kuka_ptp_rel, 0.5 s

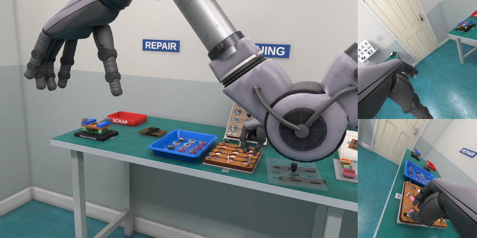R joints -16 3 109 -15 -53 26, 407 -326 78, 10 -4 -99, 93 -34 11, 14, tips 14 32 124, 22 62 126, 5 61 125, -11 40 66, -27 38 59. L joints 34 -2 107 -2 -103 -1, 579 258 348, 0 0 -100, -100 0 0, 96, tips 15 12 123, 26 -105 124, 5 -106 125, -16 -106 122, -40 -102 103. Torso joints 552. Base. Camera 254 633 421, 38 -89 -25, -91 -41 4

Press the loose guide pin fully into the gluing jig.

R: PTP_REL {A1 -0.20, A2 0.03, A3 -4.31, A4 -0.53, A5 4.50, A6 0.94}
R: GRIP(6.4)
R: SET_thumb({thumb_x 0.9, thumb_y 5.0, thumb_z 0.0})
R: SET_index({index_x -1.3, index_y -6.7, index_z 0.8})
R: SET_middle({middle_x 0.0, middle_y -4.9, middle_z 0.0})
